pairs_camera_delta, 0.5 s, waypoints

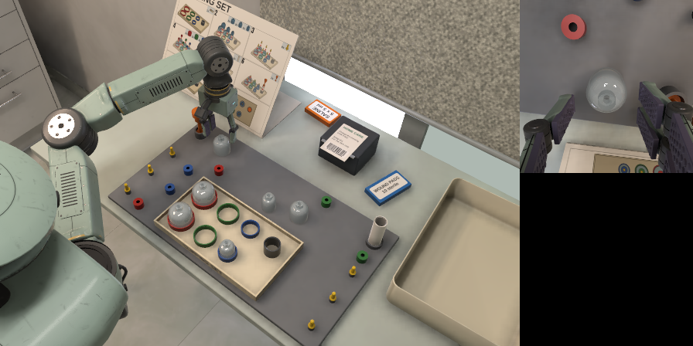R -103 -108 1330, 0 63 77, -86 -39 32, 60. Base. Camera 1044, 0 -64 -77

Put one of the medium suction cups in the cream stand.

position x=+0 y=+23 z=+28 rotation rx=-0.1 ry=+0.0 rz=-0.1 grip=-21 | base forward=+0 left=+0 turn_left=+0.0
